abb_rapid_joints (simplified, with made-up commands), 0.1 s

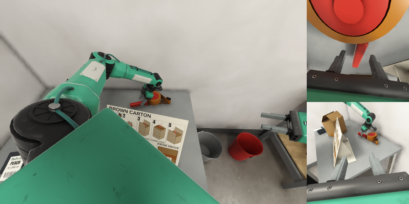R joints 61 40 -68 78 140 -71 -87, 623 -110 333, -24 92 -31, 97 25 1, 50. L joints 66 50 -105 66 81 -84 -12, 516 525 55, -44 28 -85, -56 -83 1, 56. Torso joints 773. Base. Head 41 51. Camera 114 51 798, 47 42 -78, 66 -75 0
T_ROB_R: MoveAbsJ [60.7,40.0,-67.7,77.8,139.5,-70.8,-86.8], v10, fine, tool0;
T_ROB_R: g_MoveTo 50.3;
T_ROB_L: MoveAbsJ [66.1,49.8,-105.3,66.1,81.2,-83.9,-12.3], v10, fine, tool0;
T_ROB_L: g_MoveTo 56.1;
Set_torso [772.9];
Set_base [0.0,0.0,0.0];
Set_head [41.3,50.7];

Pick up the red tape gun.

T_ROB_L: MoveAbsJ [63.7,47.3,-105.6,61.9,81.3,-81.2,-13.3], v200, fine, tool0;
